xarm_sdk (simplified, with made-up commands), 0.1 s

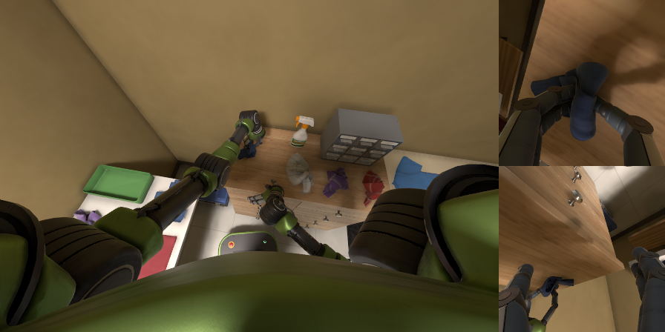R 354 -89 238, 44 29 -85, -60 80 -3, 126, tips 0 -75 145, 12 74 146, -12 74 147. L 639 -58 199, -4 26 -97, 15 -95 -26, 16, tips 0 17 145, 12 -15 147, -12 -16 147. Base. Camera 96 -6 1015, 45 -3 -89, -8 -100 0
right.set_servo_cartesian([353.8, -88.8, 238.3, -177.9, 31.9, -142.4])
right.set_gripper_position(850)
right.move_thumb(0.0, -75.1, 145.3)
right.move_index(11.5, 73.6, 146.4)
right.move_middle(-11.5, 74.2, 146.7)
left.set_servo_cartesian([639.1, -58.4, 199.4, -165.0, 0.0, 9.0])
left.set_gripper_position(106)
left.move_thumb(0.0, 17.3, 145.3)
left.move_index(11.5, -15.5, 146.6)
left.move_middle(-11.5, -15.6, 146.5)
base.move(0.0, 0.0, 0.0)

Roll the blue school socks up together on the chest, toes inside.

right.set_servo_cartesian([353.8, -88.6, 238.3, -177.9, 31.9, -142.4])
right.move_thumb(0.0, -75.3, 145.6)
right.move_index(11.5, 73.5, 146.8)
right.move_middle(-11.5, 73.4, 146.9)
left.set_servo_cartesian([639.9, -63.3, 199.8, -165.9, 0.3, 9.1])
left.set_gripper_position(91)
left.move_thumb(0.0, 15.9, 145.6)
left.move_index(11.5, -14.8, 146.8)
left.move_middle(-11.5, -14.3, 146.2)
